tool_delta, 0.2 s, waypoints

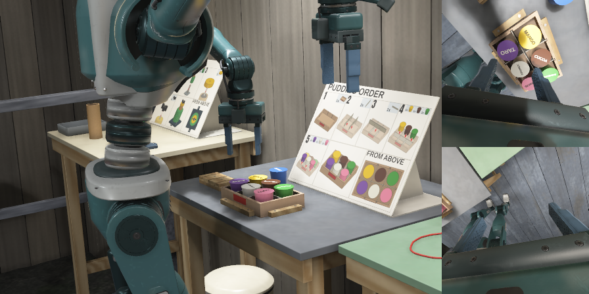R 201 192 1304, 0 100 0, 21 0 -98, 110. L 34 430 1824, 0 100 0, 97 0 -26, 62. Base. Camera 1367, -1 22 97, 100 6 0

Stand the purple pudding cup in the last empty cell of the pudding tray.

R500500501 L496522468500500500500 B500500500
